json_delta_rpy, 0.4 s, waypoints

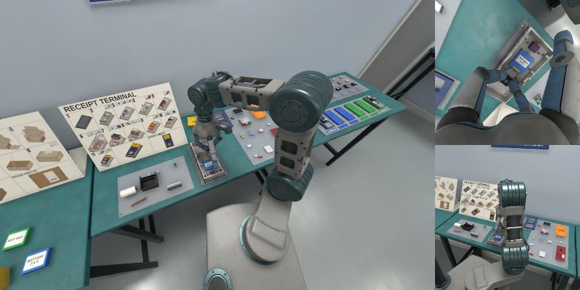R 412 172 86, -9 -3 -100, -22 98 -1, 12, tips 0 -16 158, 113 0 147, 0 16 158, -113 0 147. Base. Camera 13 159 637, 59 -4 -81, -6 -100 0

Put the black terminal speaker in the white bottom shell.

{"arm": {"position": {"x": -12.0, "y": 19.3, "z": -37.5}, "rotation": {"roll": 0.6, "pitch": 0.7, "yaw": 6.7}, "grip": 0.00, "thumb": {"thumb_x": 0.0, "thumb_y": 4.2, "thumb_z": -1.4}, "index": {"index_x": 0.5, "index_y": 0.0, "index_z": -0.8}, "middle": {"middle_x": 0.0, "middle_y": -5.9, "middle_z": -2.7}, "ring": {"ring_x": 0.3, "ring_y": 0.0, "ring_z": 0.2}}}
